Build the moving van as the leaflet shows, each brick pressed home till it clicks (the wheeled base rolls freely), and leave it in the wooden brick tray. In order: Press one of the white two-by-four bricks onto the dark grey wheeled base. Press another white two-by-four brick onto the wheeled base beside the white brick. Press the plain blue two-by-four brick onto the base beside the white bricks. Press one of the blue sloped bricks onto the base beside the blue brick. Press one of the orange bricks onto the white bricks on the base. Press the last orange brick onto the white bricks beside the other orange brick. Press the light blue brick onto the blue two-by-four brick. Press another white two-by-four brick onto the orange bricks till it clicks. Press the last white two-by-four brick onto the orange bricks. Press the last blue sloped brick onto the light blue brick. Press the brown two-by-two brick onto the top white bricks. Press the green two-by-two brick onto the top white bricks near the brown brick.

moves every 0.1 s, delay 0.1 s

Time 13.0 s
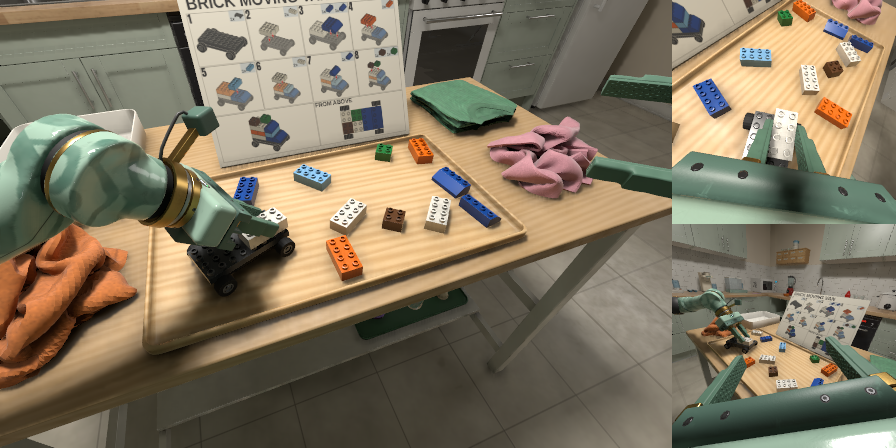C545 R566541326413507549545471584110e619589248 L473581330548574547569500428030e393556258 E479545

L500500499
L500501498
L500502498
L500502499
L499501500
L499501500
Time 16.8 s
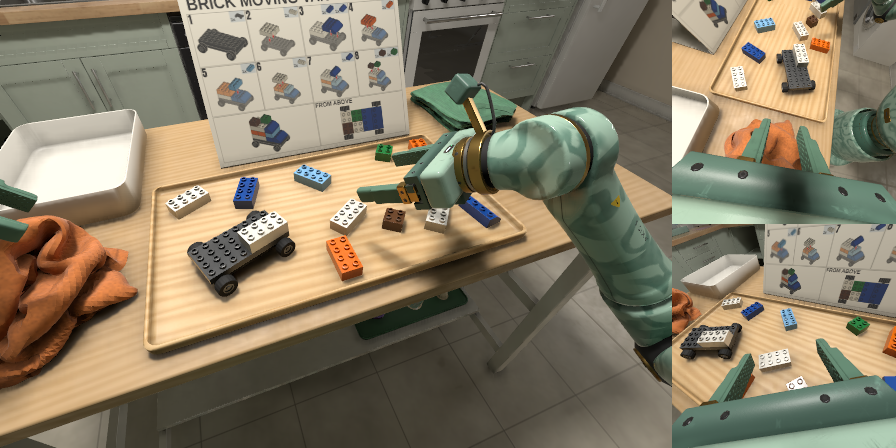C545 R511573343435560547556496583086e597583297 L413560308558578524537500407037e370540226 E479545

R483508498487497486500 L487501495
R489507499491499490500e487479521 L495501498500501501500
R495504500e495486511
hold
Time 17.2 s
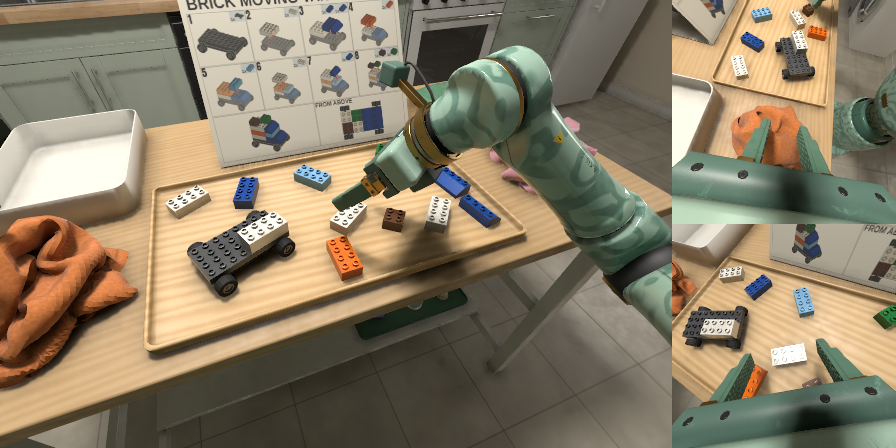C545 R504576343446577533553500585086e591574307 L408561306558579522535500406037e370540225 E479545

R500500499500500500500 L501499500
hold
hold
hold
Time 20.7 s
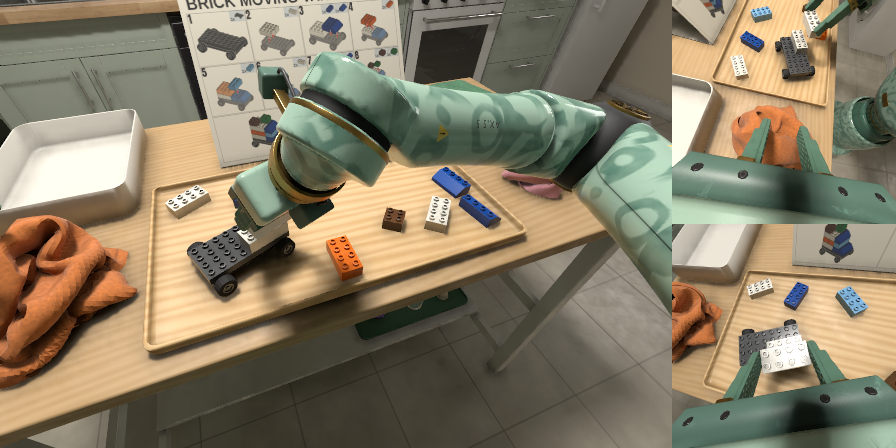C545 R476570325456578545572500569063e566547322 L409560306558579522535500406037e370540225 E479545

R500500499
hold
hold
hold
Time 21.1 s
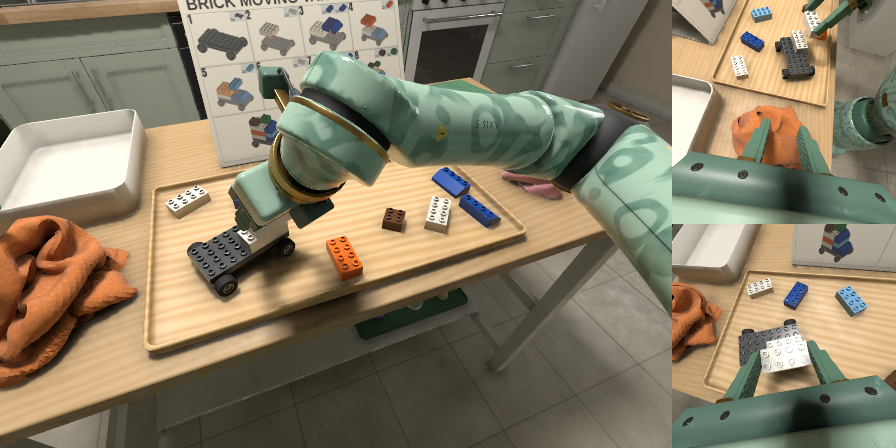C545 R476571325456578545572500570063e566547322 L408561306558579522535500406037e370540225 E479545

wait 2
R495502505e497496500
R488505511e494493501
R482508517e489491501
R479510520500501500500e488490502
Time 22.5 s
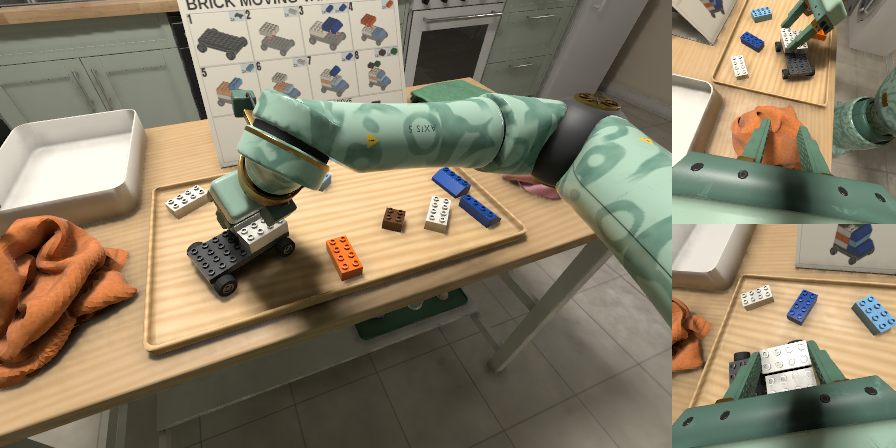C545 R465580335457578546573500569063e560545323 L409560306558579522535500406037e370540225 E479545

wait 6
R501499499
hold
hold
R500499499
hold
hold
hold
hold
R501500499
R502501499
R502502499
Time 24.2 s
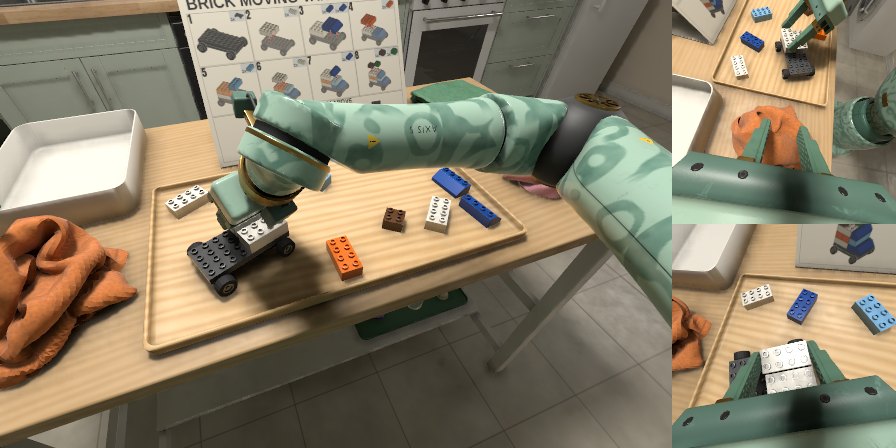C545 R465580334457578545573500569063e560545323 L409560306558579522535500406037e370540225 E479545

R501502499
R501502499
hold
R500501499500500500500
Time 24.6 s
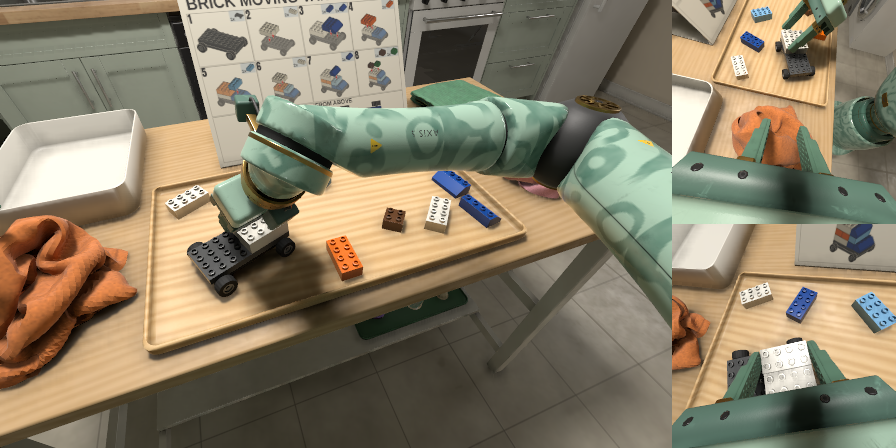C545 R466581334457578546573500569063e561546323 L409560306558579522535500406037e370540225 E479545

R499502500
R499505500
R500509500499500499500
R501513500
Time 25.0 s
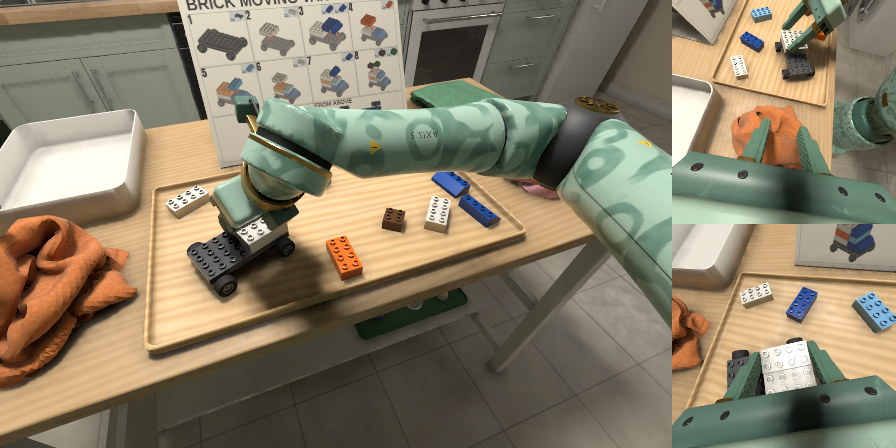C545 R465581334456577546573500569063e560546323 L408560306558579522535500406037e370540226 E479545

R501516500498500498500e499501500
R501514500
R501513500
R501508500498500498500
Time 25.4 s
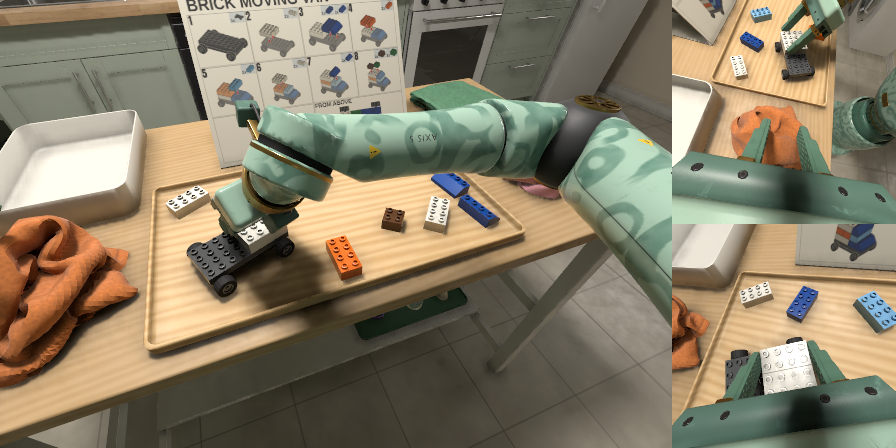C545 R465582335456577546572500569063e561546323 L408561306558579522535500406037e370540226 E479545

R501503500499500499500e500495500
R501502500e500494500
hold
hold
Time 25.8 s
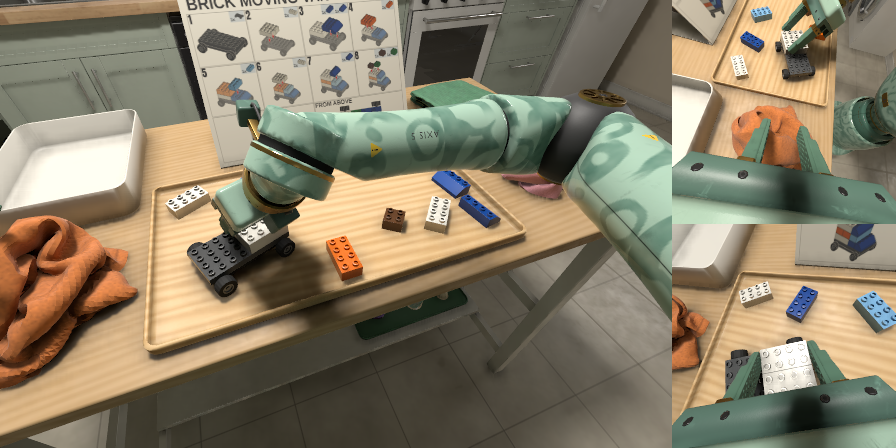C545 R466582334456577546572500569063e561544323 L408561306558579522535500406037e370540225 E479545

hold
R500500500
R500499500500500500510
R500499499500500500507
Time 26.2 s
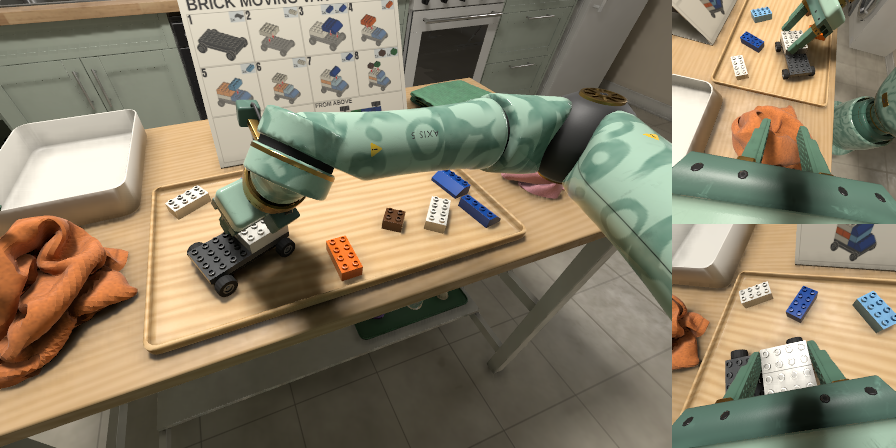C545 R466582334456577546572500569063e561544323 L408561306558579522535500406037e370540225 E479545

hold
hold
R500497500
R501488500
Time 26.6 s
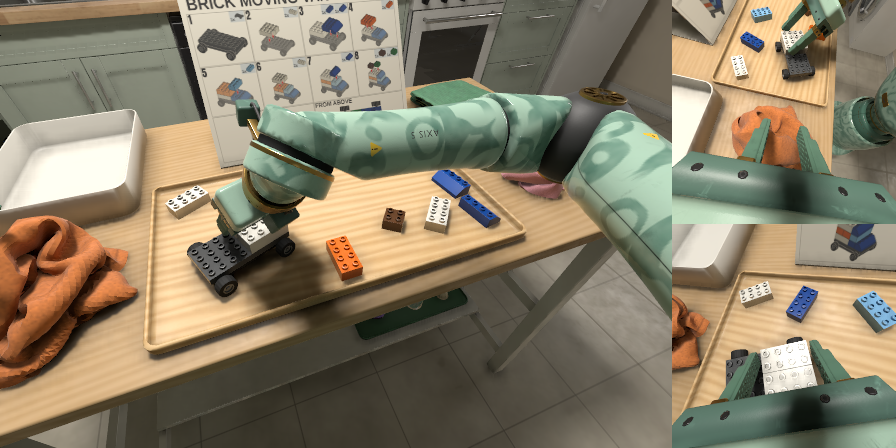C545 R466582334456577546572500569070e561544323 L408561306558579522535500406037e370540225 E479545

R500479501500499500500
R498478508500493500500
R495483517500484500517
R494492526500476500500
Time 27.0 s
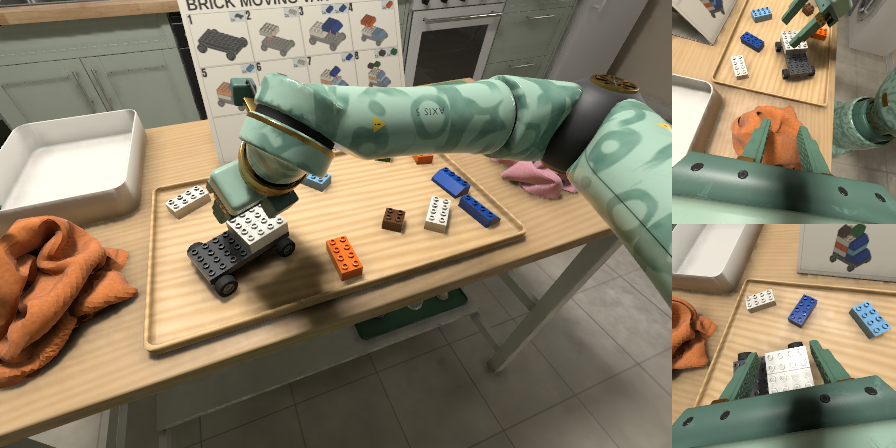C545 R465575337453577543567500574072e563541323 L408561306558579522535500406037e370540225 E479545

R493500529500471500500
R492505530500469501500
R492508530500469501500
R492510527500472501500
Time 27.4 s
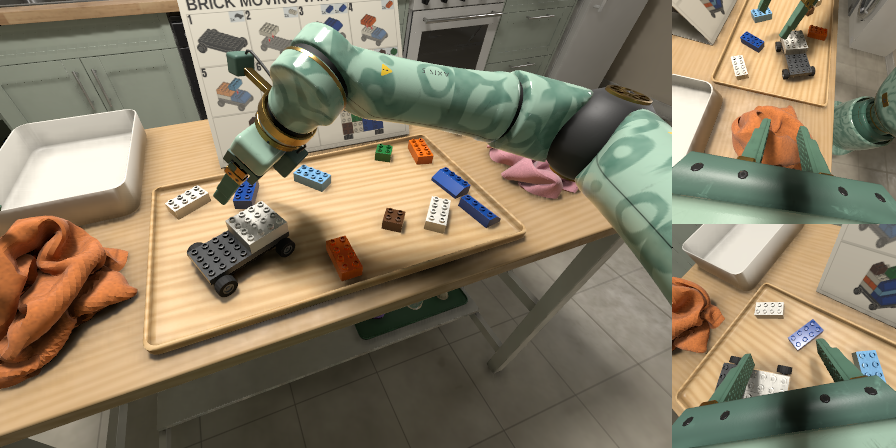C545 R462575349440578520532500595087e564545323 L408561306558579522535500406037e370540225 E479545

R494511522500475500500
R495509516501481500500
R497507511501487501500
R499504506
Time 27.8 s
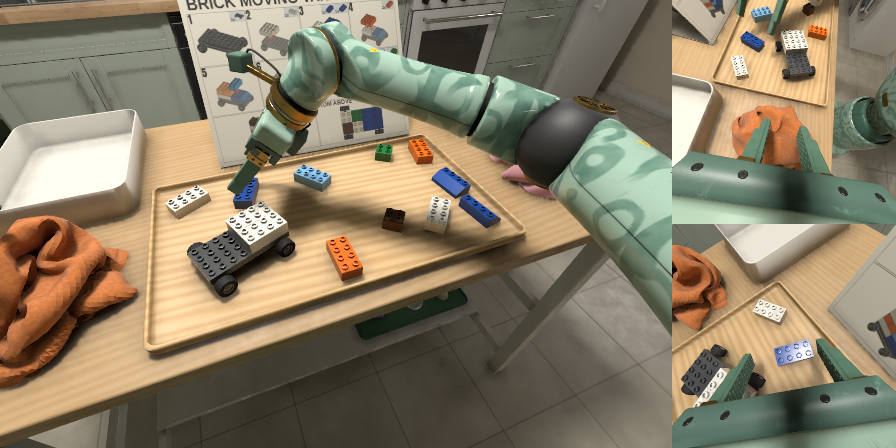C545 R459580357437578501501500600087e557546323 L408561306558579522535500406037e370540225 E479545

R500502502500498500500
hold
hold
hold
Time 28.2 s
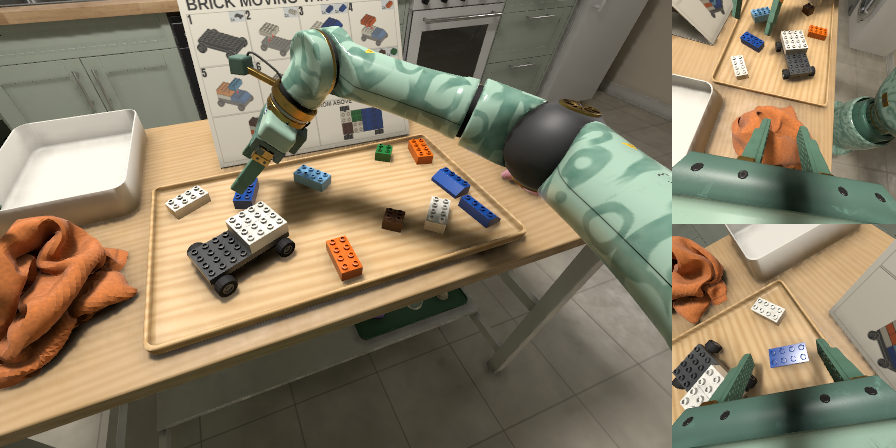C545 R459581358437578498497500600087e556547323 L408561306558579522535500406037e370540225 E479545

hold
R497509500501501500486
R493519500501502500500
R494524500
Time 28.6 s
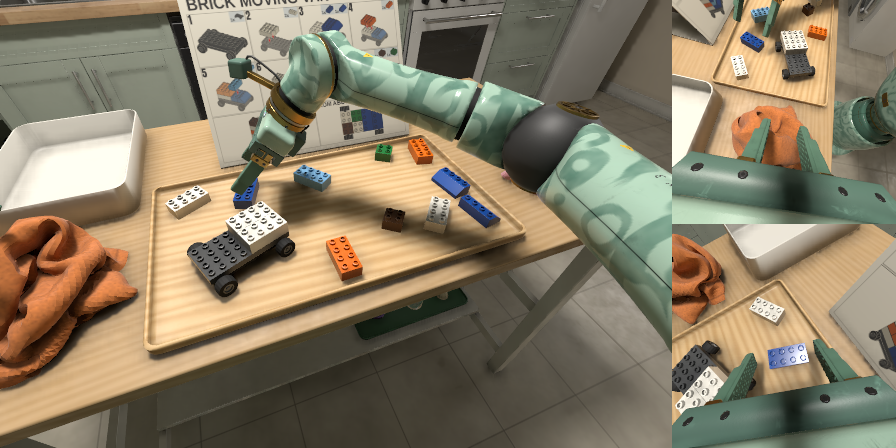C545 R457585359437578500499499600073e555549323 L408561306558579522535500406037e370540225 E479545

R498520500
R501514500
R501508500
R500504500
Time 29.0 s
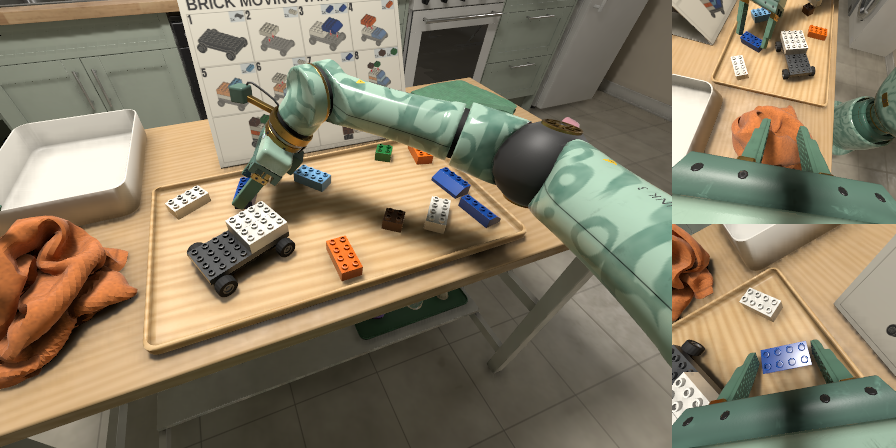C545 R457591359437578500499499600073e554552322 L408561306558579522535500406037e370540225 E479545

hold
hold
R501499499500500500476
hold
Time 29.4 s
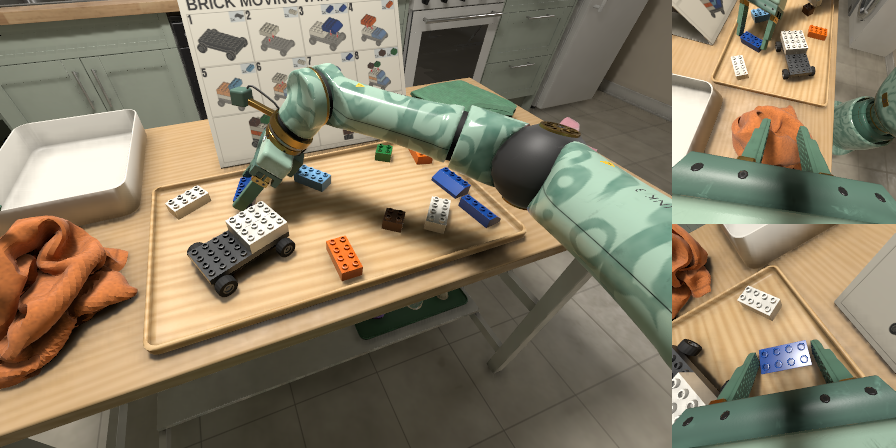C545 R457592359437578500499499600063e554552322 L408561306558579522535500406037e370540225 E479545

hold
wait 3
R500490499500499500500
R500480497500497500500
R501471489500490500500
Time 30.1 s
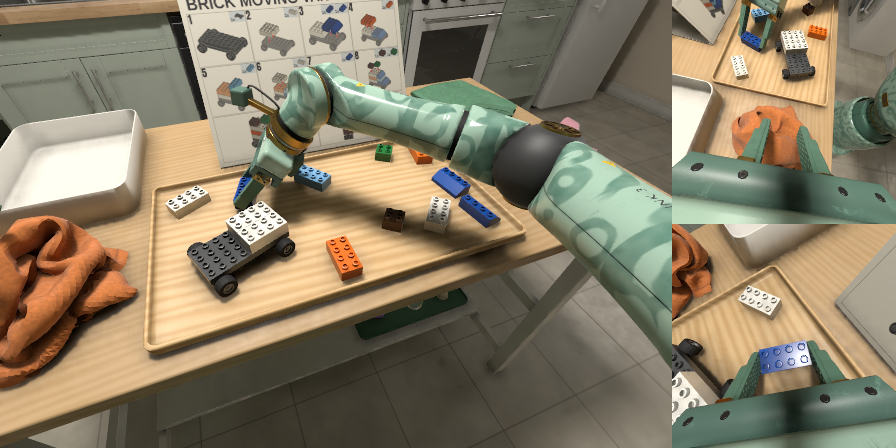C545 R457589359437578499498499600063e554550322 L408561306558579522535500406037e370540225 E479545

R502469480500483500500
R502469468500478500500
R503473458499475500500
R504481451499474500500
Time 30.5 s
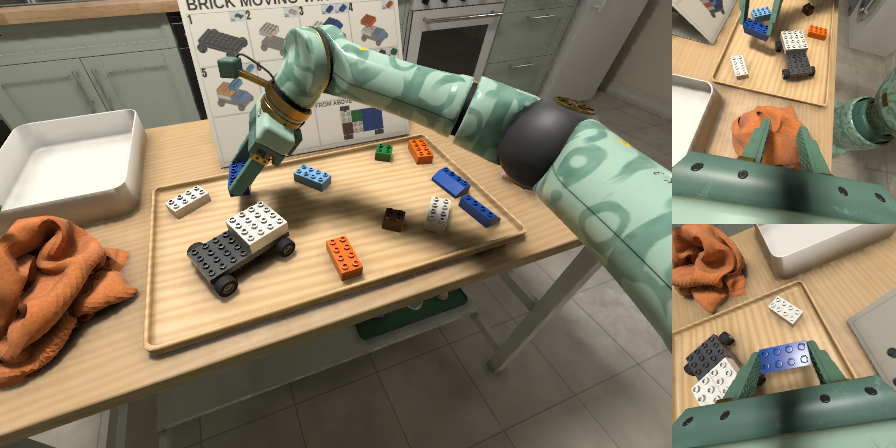C545 R457577349439578484474499597063e554544323 L408561306558579522535500406037e370540225 E479545

R504488449499474500500
R503495451500475500500
R503499457500478500500
R503501467499484500500
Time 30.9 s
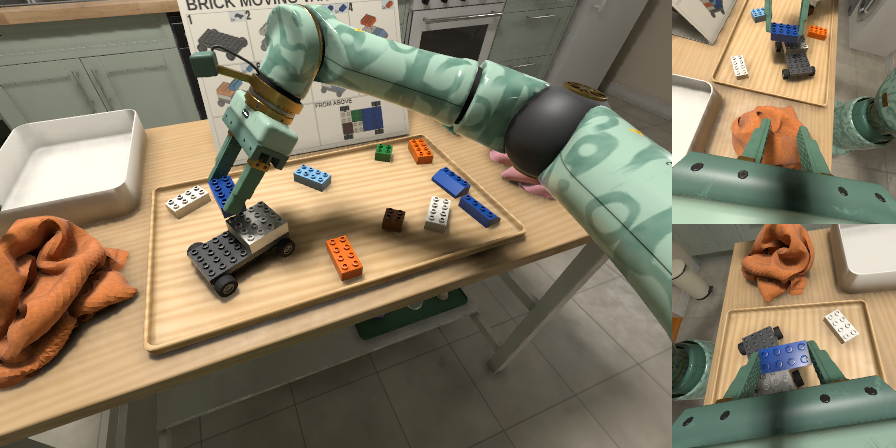C545 R459573329448578464442499581063e554542323 L408561306558579522535500406037e370540225 E479545

R502502477499489500500
R501502487500494500500
hold
hold
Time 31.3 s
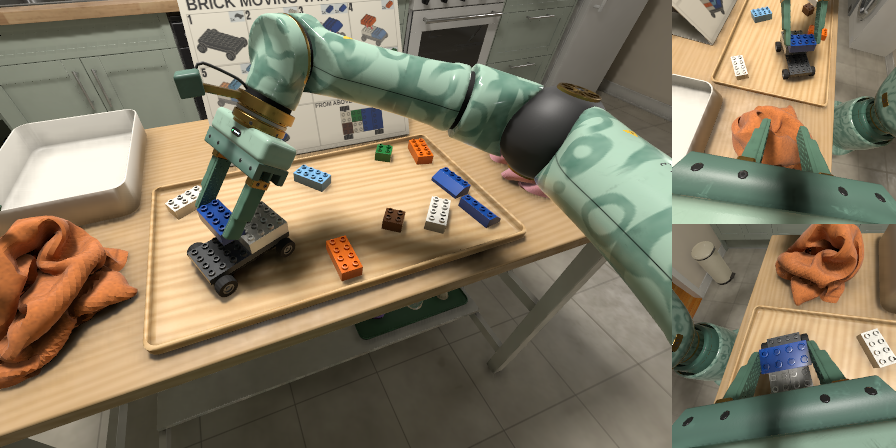C545 R460574321454578457431499573063e553543323 L408561306558579522535500406037e370540225 E479545

hold
hold
R499506497
R498512496500499499500
R499516497
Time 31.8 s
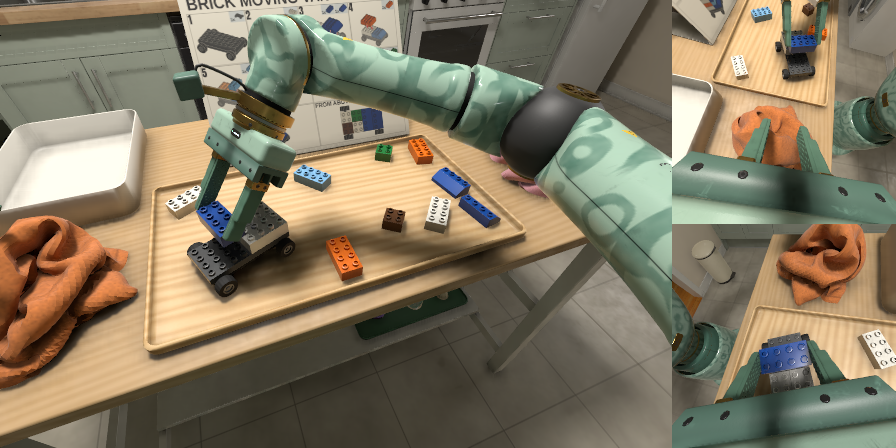C545 R459576321454578457431500573063e553544323 L408561306558579522535500406037e370540225 E479545

R500515499500500500500
R501512500
R502507501
hold
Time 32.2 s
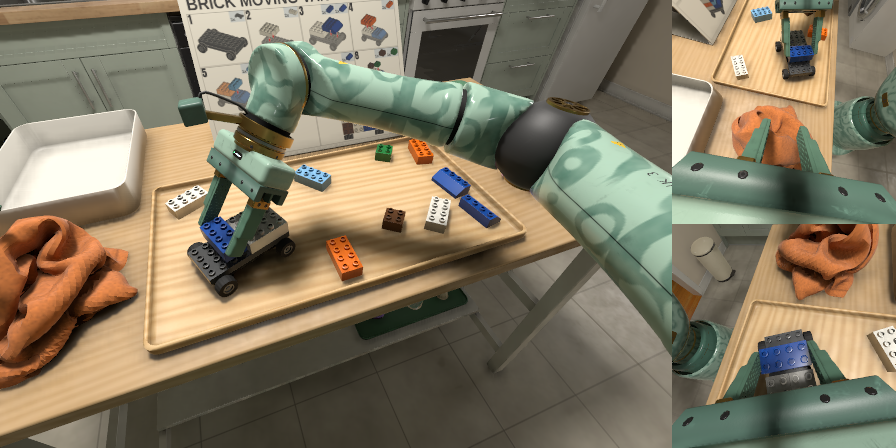C545 R459581320454578457431500572063e553547323 L408561306558579522535500406037e370540225 E479545

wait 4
R500500499
hold
hold
hold
R501500501
hold
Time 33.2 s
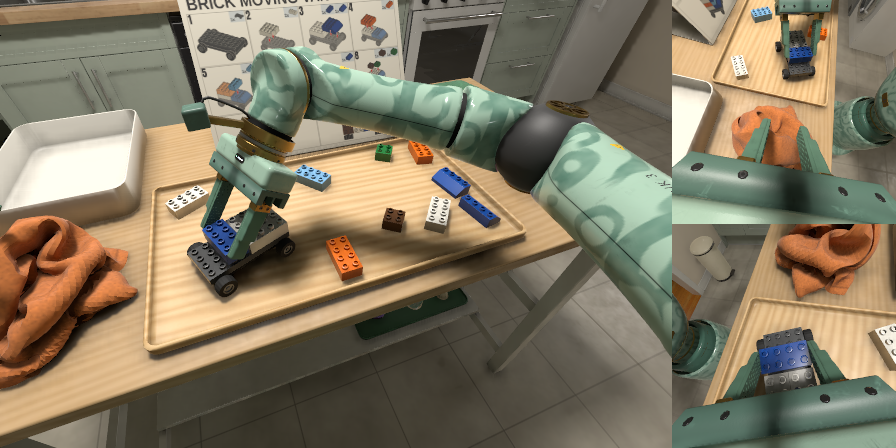C545 R459582321454578457431500572063e553547323 L408561306558579522535500406037e370540225 E479545

R501501501
R501502500
R500502500
R500501500
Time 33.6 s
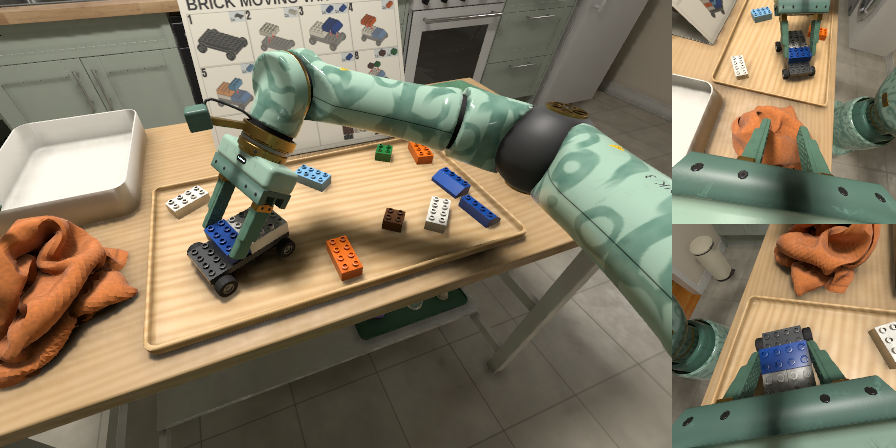C545 R460583321454578457431500572063e554547323 L408561306558579522535500406037e370540225 E479545

R500501499
R501502498
R502505498
R501508498499500499500
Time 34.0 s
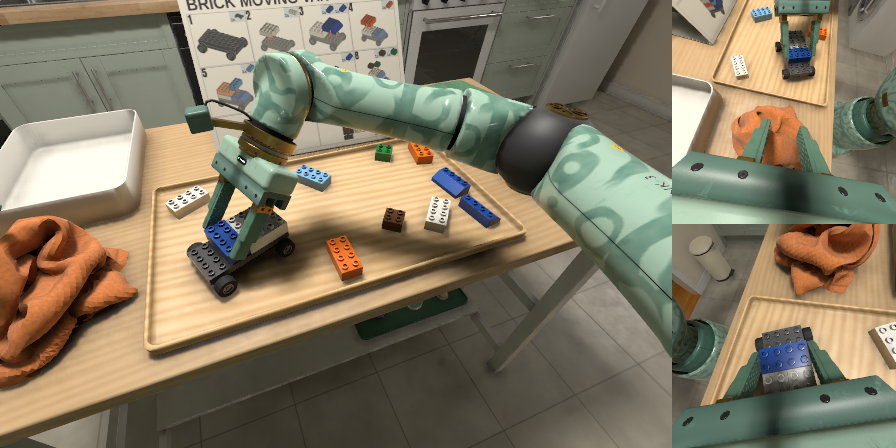C545 R460583321454578457431499572063e554548323 L408561306558579522535500406037e370540225 E479545

R501512497499500498500
R501515496500500497500
R501514496
R502512497
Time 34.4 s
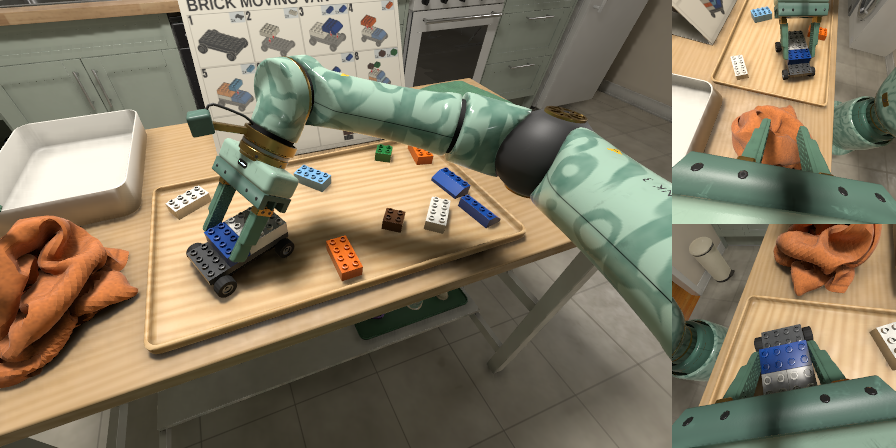C545 R459584321453577457431499573063e554548323 L408561306558579522535500406037e370540226 E479545

R502507499
R502503500500500499500
R501501500
hold
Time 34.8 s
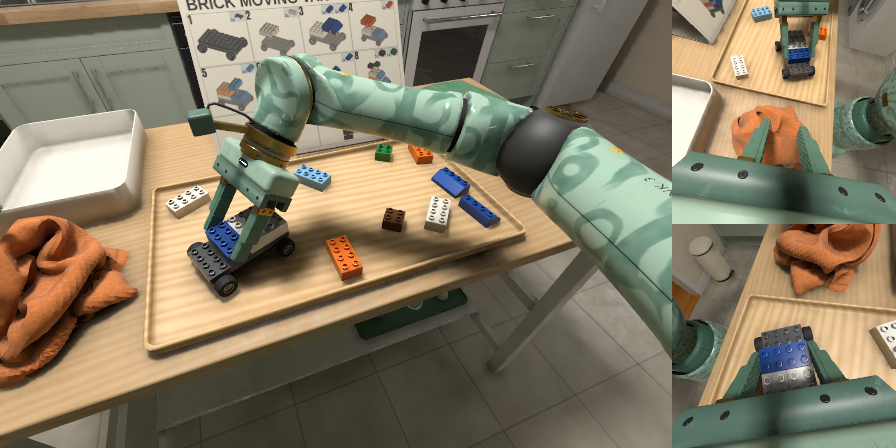C545 R460584321454577457431499573063e554548323 L408561306558579522535500406037e370540225 E479545

hold
hold
hold
hold
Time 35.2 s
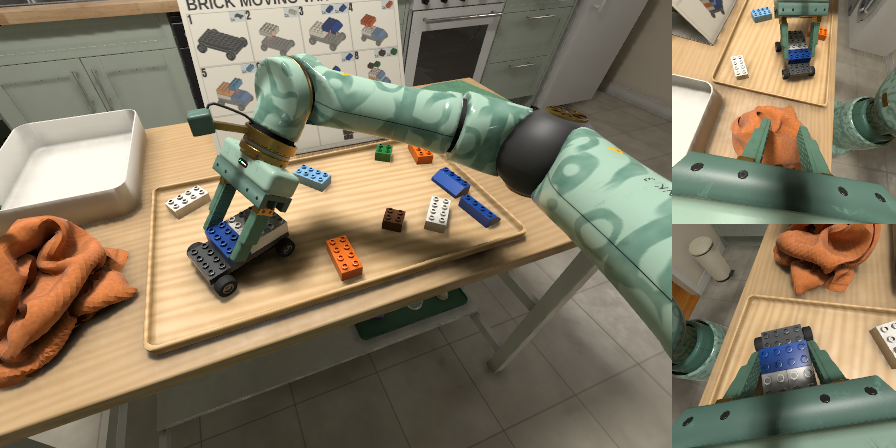C545 R459584321454577457431499573063e554548323 L408561306558579522535500406037e370540225 E479545

hold
hold
hold
R501501499500499499510
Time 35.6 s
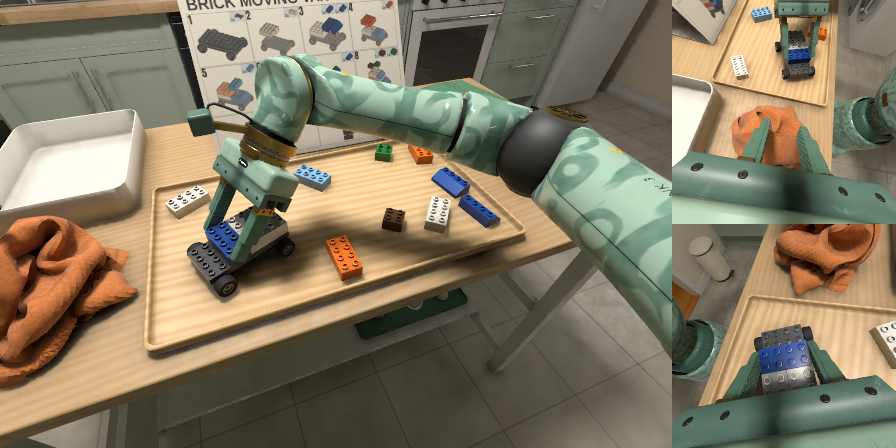C545 R459584321454577457431499573063e554548323 L408561306558579522535500406037e370540225 E479545

R501501499500500499506
R501501499500500499500
R500492500
R500482500
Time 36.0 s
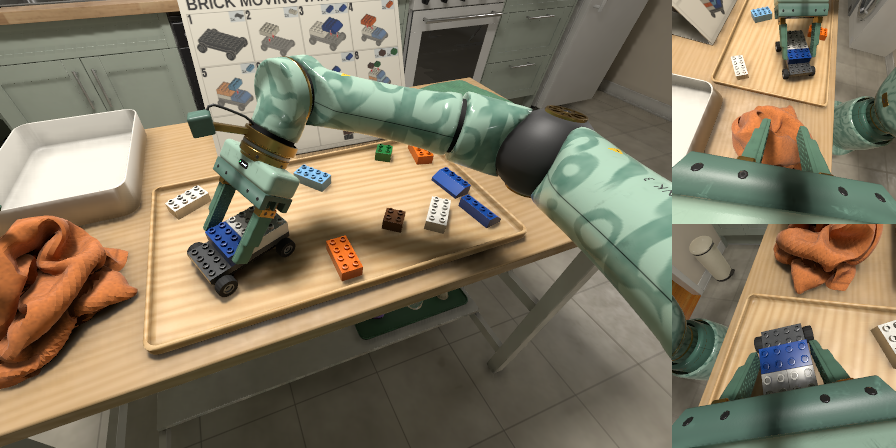C545 R460583321454578456431500572069e554548323 L408561306558579522535500406037e370540225 E479545

R511479505
R527482512500501500517
R542487521500502500500
R552492525500503500500
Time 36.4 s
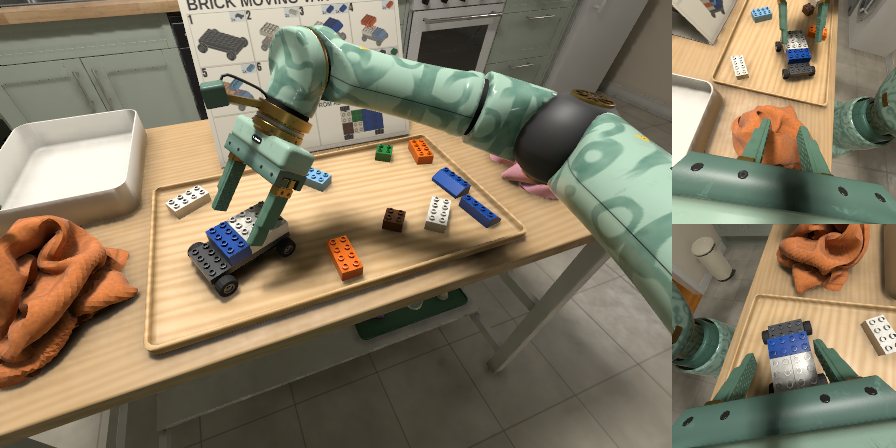C545 R469576326454578458432500573086e562543323 L408561306558579522535500406037e370540225 E479545

R556496527499504500500
R557498528499504500500
R558499529500504500500
R558500529500504500500
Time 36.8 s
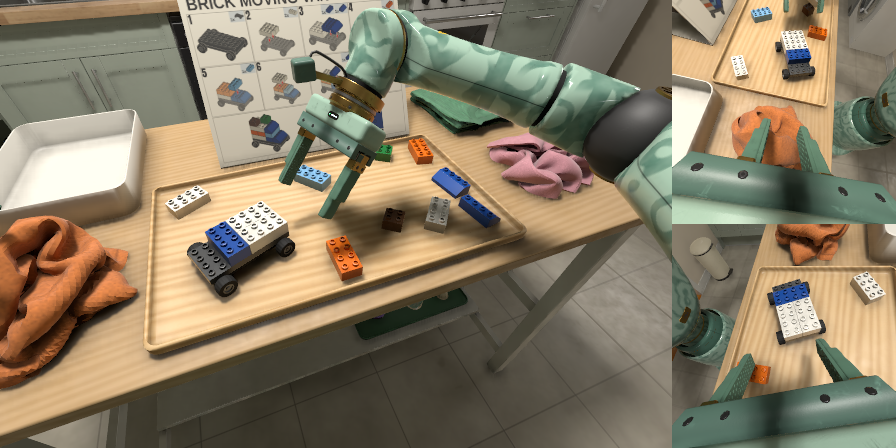C545 R493575338451577460437500577086e580542320 L408561306558579522535500406037e370540225 E479545

R558502528500503499500
R557503528500503499500
R558504529500504499500
R558504529500504500500
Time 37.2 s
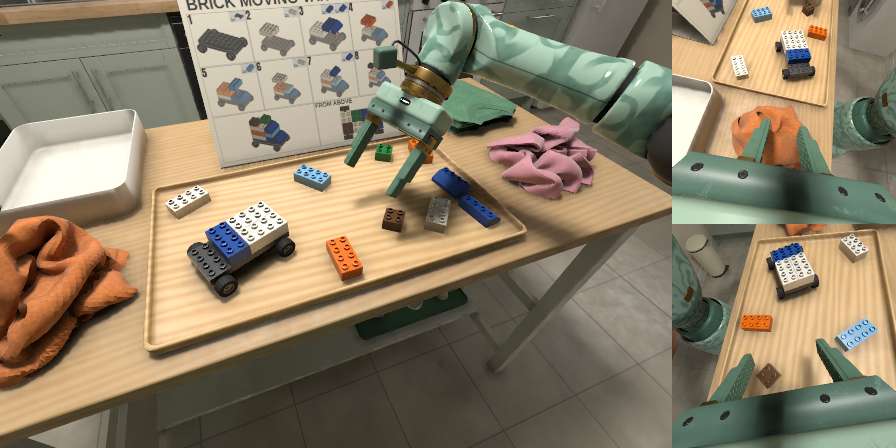C545 R516576350449578463441500581086e591541315 L408561306558579522535500406037e370540225 E479545

R558505529500504500500
R557506529500504499500
R553507526500504499500
R547507523501503499500
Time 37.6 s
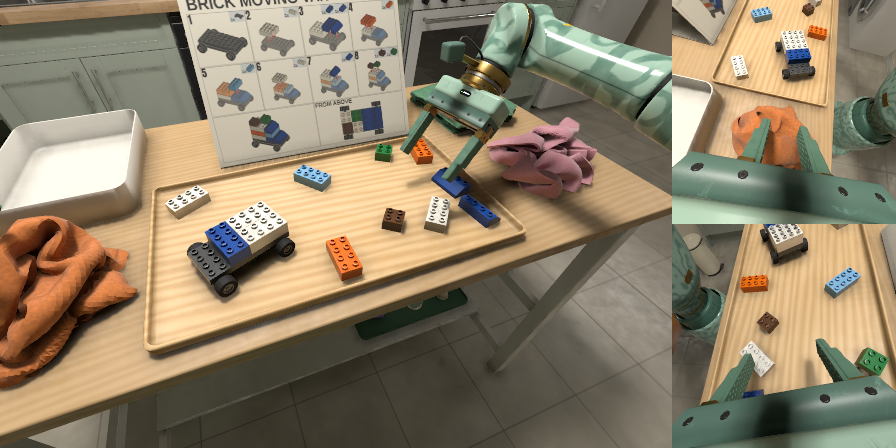C545 R540578362447577465446500584086e595539313 L408561306558579522535500406037e370540225 E479545

R537506518501502500500
R526505514
R515504508500501499500
R506501503
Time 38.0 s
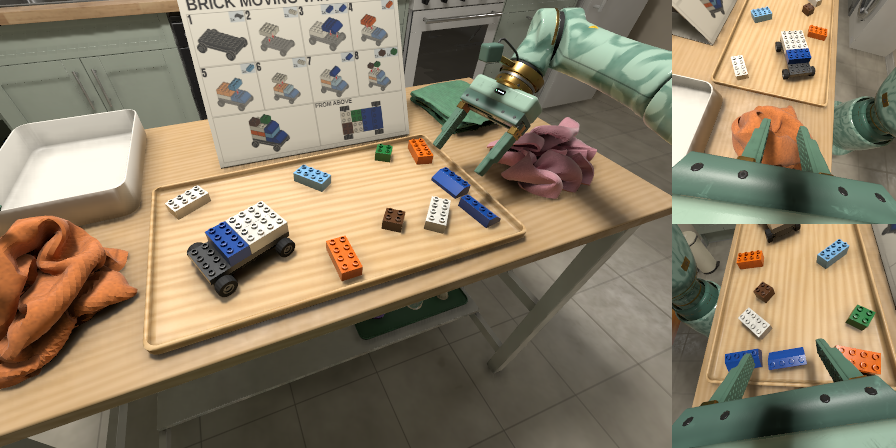C545 R551581368446577467447500585086e593539314 L408561306558579522535500406037e370540225 E479545

hold
hold
hold
hold
R496510496500501500484
